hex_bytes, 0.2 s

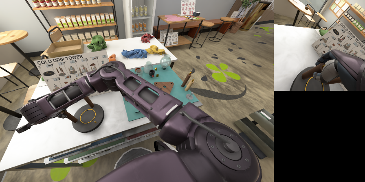R -375 444 199, 0 100 0, -58 0 81, 20, tips 12 24 104, 20 54 105, 6 59 105, -9 36 47, -18 36 43. Base. Head -28 52. Camera 1395, 0 78 62, 100 0 0

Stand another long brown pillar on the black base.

7FB802800800800800A528017D37FF8048257FE801827802800800800800800800800800800800800
